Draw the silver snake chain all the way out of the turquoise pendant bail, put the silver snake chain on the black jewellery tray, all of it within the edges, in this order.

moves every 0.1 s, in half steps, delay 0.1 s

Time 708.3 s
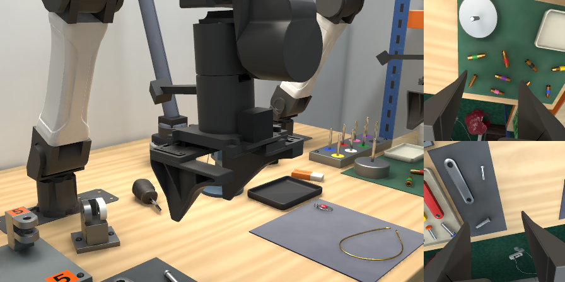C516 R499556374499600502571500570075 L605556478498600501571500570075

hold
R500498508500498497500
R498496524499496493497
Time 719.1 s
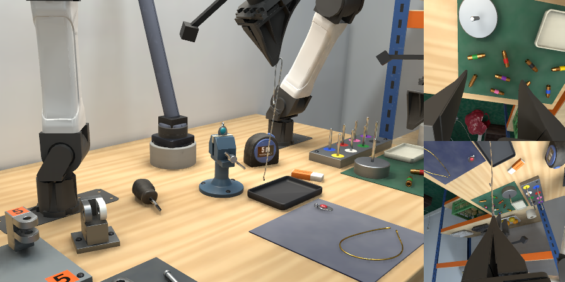C516 R528525440547586523456500590000 L605556478498600501571500570075

R534494534500492500500
R524498527500494500500
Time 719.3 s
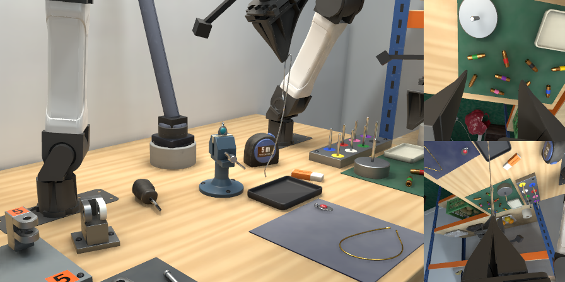C516 R531524444546586525453500588000 L605556478498600501571500570075

R517502517500496503500
R507520510501496510500
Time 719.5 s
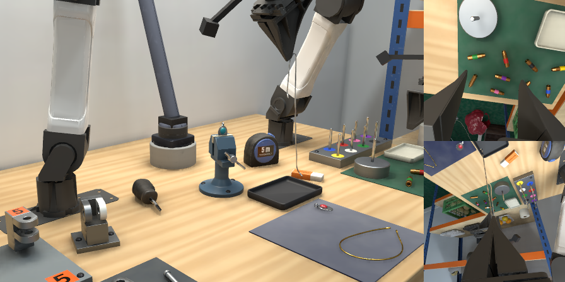C516 R533524446545586525451500587000 L605556478498600501571500570075

R501542504504494518500
R497564506507490527500
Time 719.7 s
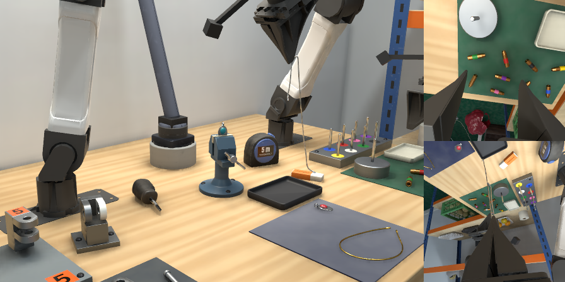C516 R534526447542587526450498587000 L605556478498600501571500570075

R496580504510488533500
R494586500510488535500
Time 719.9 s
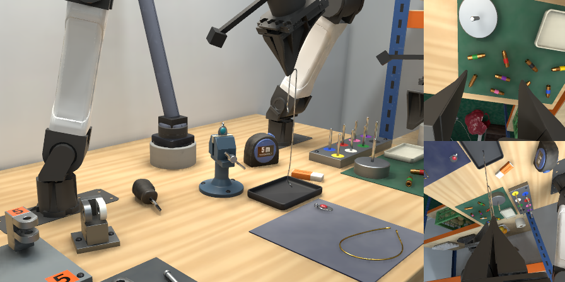C516 R534532448533590529447492585000 L605556478498600501571500570075

R493580499510490533500
R493556501508494523500
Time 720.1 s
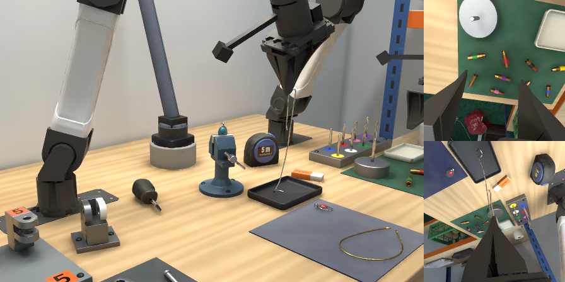C516 R533540447522592533446484582000 L605556478498600501571500570075

hold
hold
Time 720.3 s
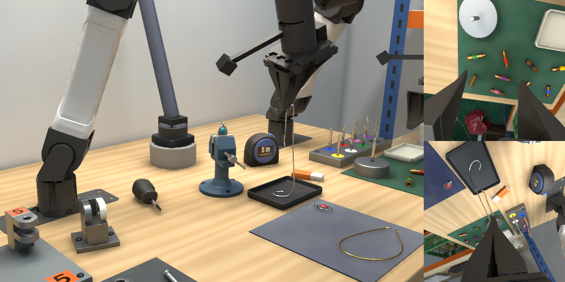C516 R533545447515592535446478581000 L605556478498600501571500570075

hold
hold
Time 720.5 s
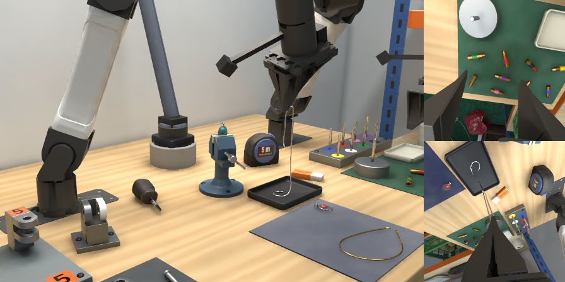C516 R533545448515592535446478581000 L605556478498600501571500570075

hold
hold
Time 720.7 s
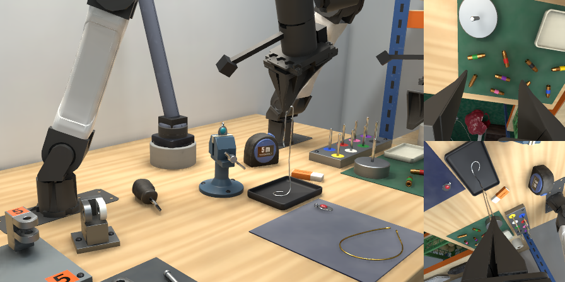C516 R533545448515592535446478581000 L605556478498600501571500570075

hold
hold
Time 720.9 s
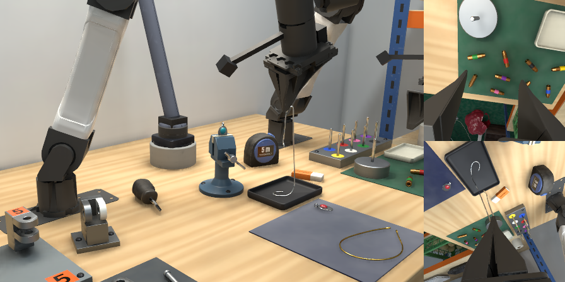C516 R533545448515592535446478581000 L605556478498600501571500570075

hold
hold
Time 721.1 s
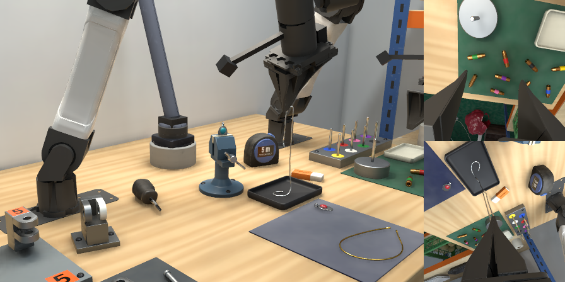C516 R533545448515592535446478581000 L605556478498600501571500570075

hold
hold
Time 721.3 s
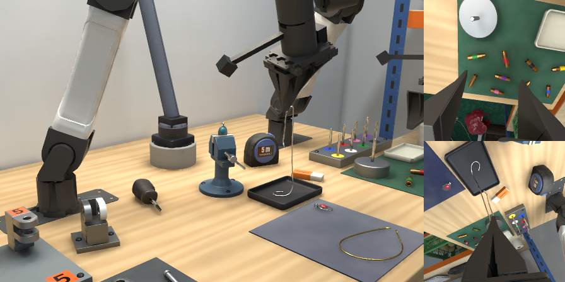C516 R533545448515592535446478581000 L605556478498600501571500570075

hold
hold
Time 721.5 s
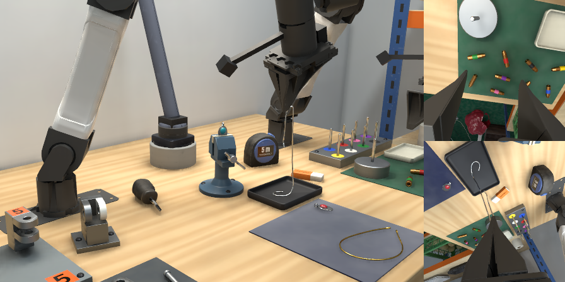C516 R533545448515592535446478581000 L605556478498600501571500570075

hold
hold
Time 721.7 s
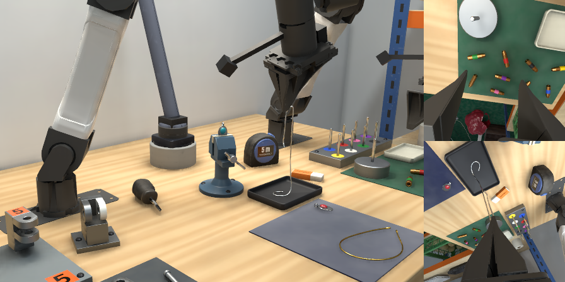C516 R533545448515592535446478581000 L605556478498600501571500570075

hold
hold
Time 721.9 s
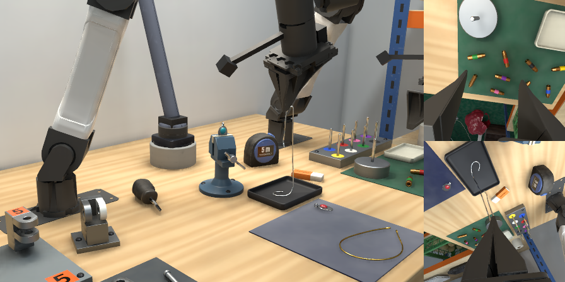C516 R533545448515592535446478581000 L605556478498600501571500570075

hold
hold
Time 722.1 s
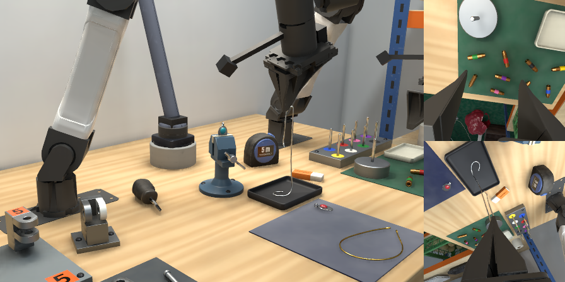C516 R533545448515592535446478581000 L605556478498600501571500570075

hold
hold
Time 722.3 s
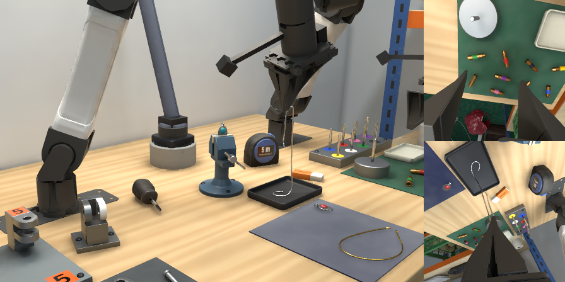C516 R533545448515592535446478581000 L605556478498600501571500570075

hold
hold
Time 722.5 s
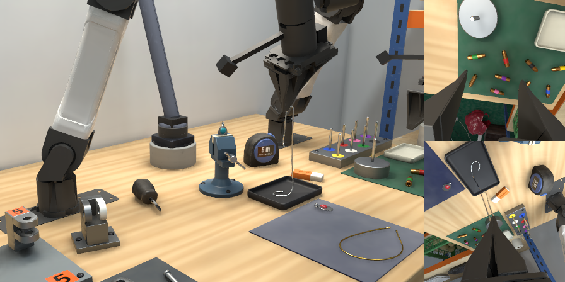C516 R533545448515592535446478581000 L605556478498600501571500570075

hold
hold
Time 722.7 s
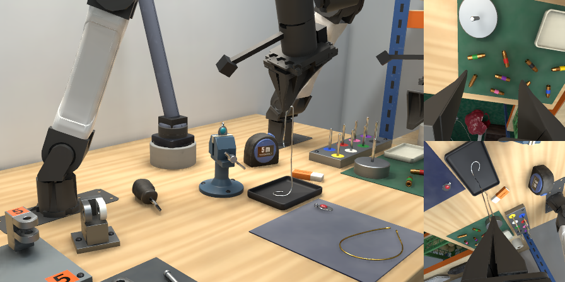C516 R533545448515592535446478581000 L605556478498600501571500570075

R501518499501498507500
R503536497501498513500
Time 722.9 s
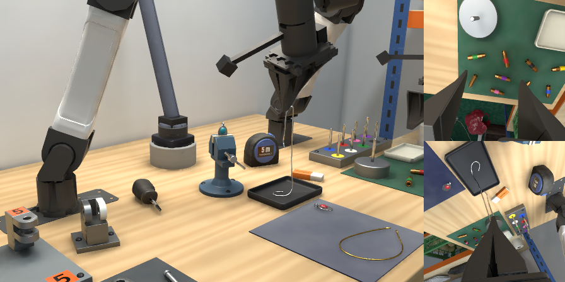C516 R533545448515592535446478581000 L605556478498600501571500570075

R504564496501498521500
R504582496500496525500
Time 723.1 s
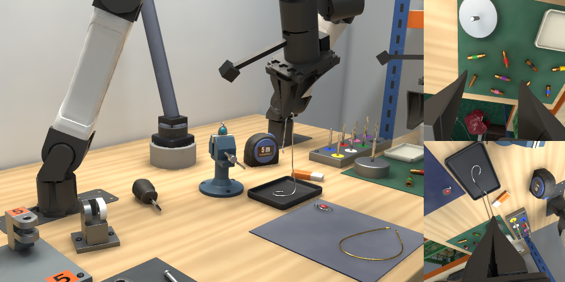C516 R533549447510593536446475581000 L605556478498600501571500570075

R504596496501496524500
R501600496503498520500
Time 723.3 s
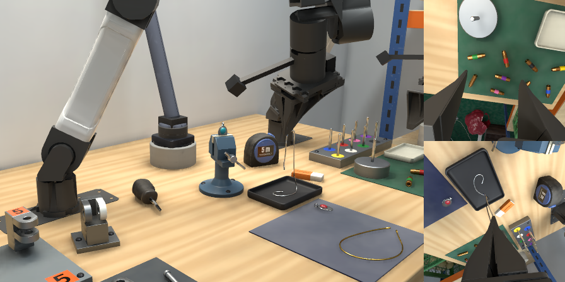C516 R534557447502594535447471580000 L605556478498600501571500570075

R499594496501500513500
R500588497
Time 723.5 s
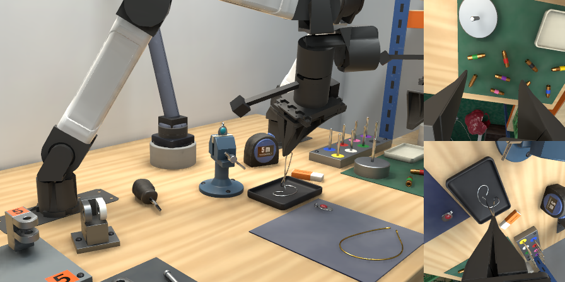C516 R534566447496593536449468580000 L605556478498600501571500570075

R499576499
R499562499
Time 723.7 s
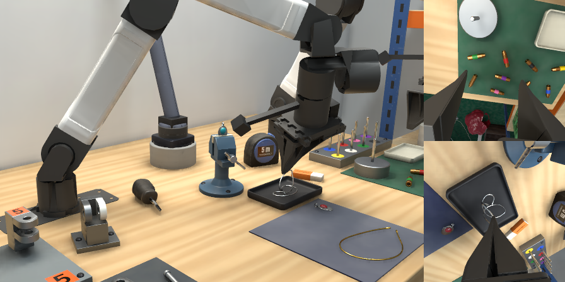C516 R534573447495593535450467580000 L605556478498600501571500570075

R499546499
R500532497501498501516
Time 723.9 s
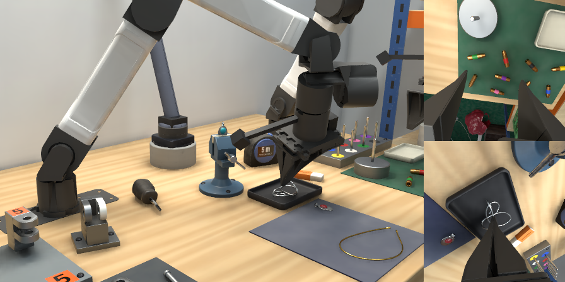C516 R534578447495593536449467580000 L605556478498600501571500570075

R499518496
hold
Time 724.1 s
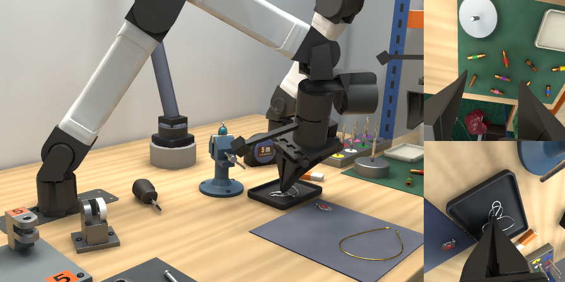C516 R534581446495593536449467579011 L605556478498600501571500570075

hold
hold
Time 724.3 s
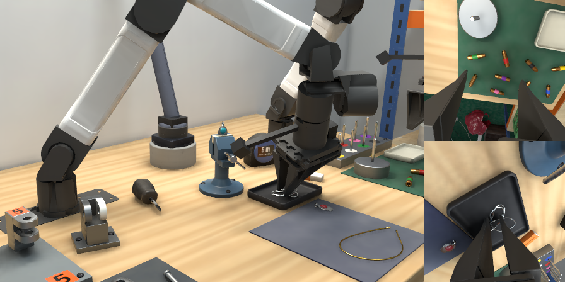C516 R534581446495593536449467579016 L605556478498600501571500570075

hold
R500494494501500501504
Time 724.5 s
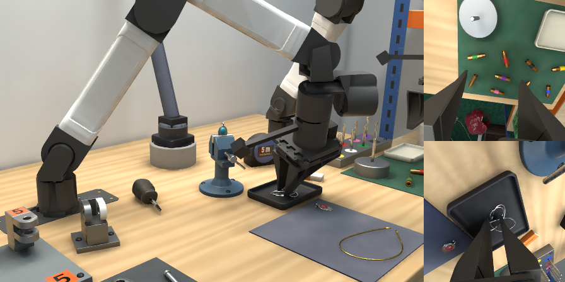C516 R534581446495593536449467579016 L605556478498600501571500570075

R500478489501500501515
R499454479500502500500
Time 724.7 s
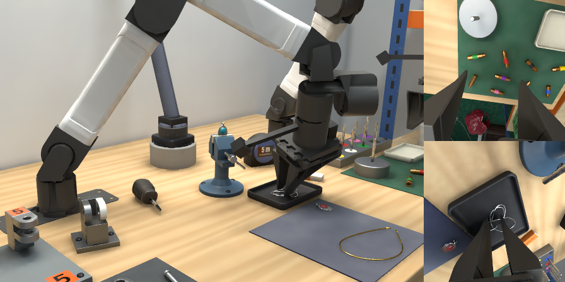C516 R533580446495593536449467579029 L605556478498600501571500570075

R496432470499504496513
R488412459494510491500
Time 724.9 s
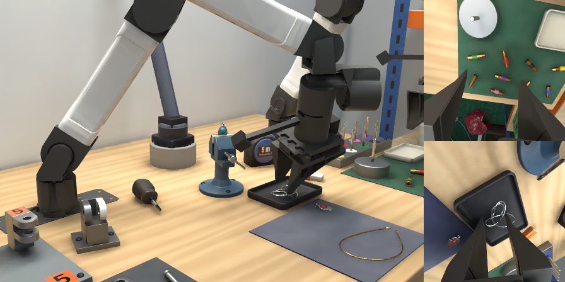C516 R533576444494593536450466580041 L605556478498600501571500570075

R478400452492514486511
R471398447490518484500
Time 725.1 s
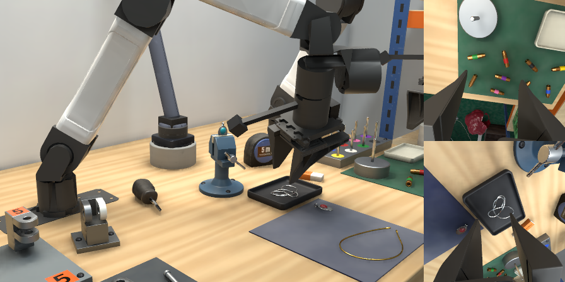C516 R532568440498594534452469582054 L605556478498600501571500570075

R465408450489518486505
R466430460492516491500
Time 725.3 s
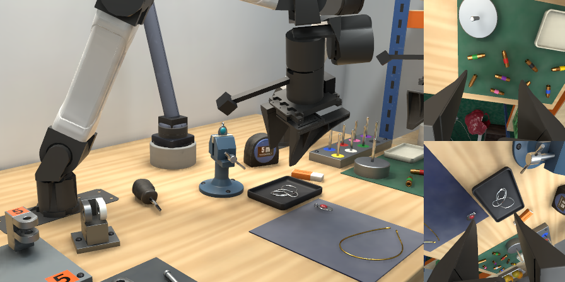C516 R530559435506595531455475586060 L605556478498600501571500570075

R472454471494510494500
R482476484
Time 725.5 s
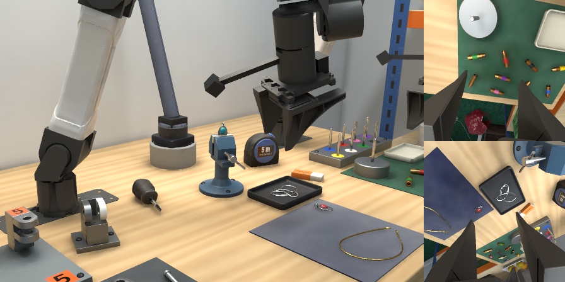C516 R527552432510595528458479588060 L605556478498600501571500570075

hold
R494494497499502501500
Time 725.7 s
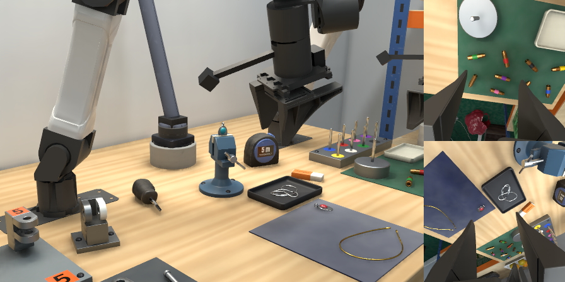C516 R526551430511596527459479589060 L605556478498600501571500570075

hold
hold
